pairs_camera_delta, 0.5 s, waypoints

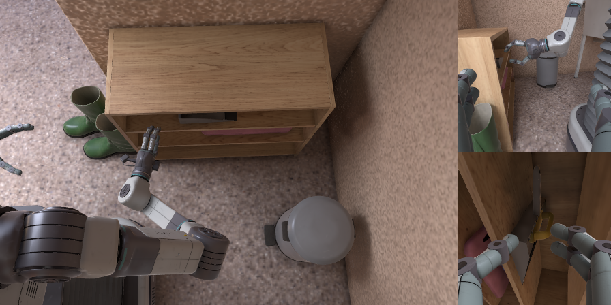R -254 -61 1214, 19 -84 51, 5 -51 -86, 37, tips 0 -28 145, 12 26 146, -12 27 146. L -661 -11 1120, 99 12 5, -11 97 -20, 126, tips 0 75 145, 12 -74 147, -12 -74 147. Camera 1676, 2 -27 -96

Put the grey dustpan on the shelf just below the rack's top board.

R: position x=-1 y=+19 z=-10 rotation rx=+0.3 ry=+0.2 rz=+0.1 grip=+1 thumb thumb_x=+0 thumb_y=+0 thumb_z=+0 index index_x=+0 index_y=+0 index_z=+0 middle middle_x=+0 middle_y=+1 middle_z=+0 | L: position x=+0 y=+1 z=+0 rotation rx=+0.0 ry=-0.2 rz=-0.1
